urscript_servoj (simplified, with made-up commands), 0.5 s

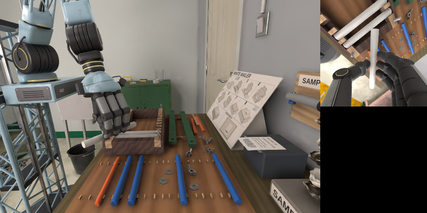R joints 24 24 -19 135 43 10 -38, 455 -338 125, 19 -18 -96, 71 -66 26, 14, tips 0 -20 176, 30 17 178, 0 17 178, -30 17 178. Torso joints 566. Camera 595 -820 322, 3 96 -27, 100 -4 -5
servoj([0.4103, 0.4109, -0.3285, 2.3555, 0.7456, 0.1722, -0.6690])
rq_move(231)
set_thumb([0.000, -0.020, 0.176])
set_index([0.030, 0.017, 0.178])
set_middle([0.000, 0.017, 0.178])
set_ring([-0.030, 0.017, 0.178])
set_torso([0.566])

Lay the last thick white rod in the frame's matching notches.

servoj([0.1518, 0.4067, -0.4499, 2.4193, 0.8040, 0.0397, -0.3776])
rq_move(255)
set_thumb([0.000, -0.012, 0.172])
set_index([0.030, 0.013, 0.177])
set_middle([0.000, 0.013, 0.177])
set_ring([-0.030, 0.013, 0.177])
set_torso([0.567])
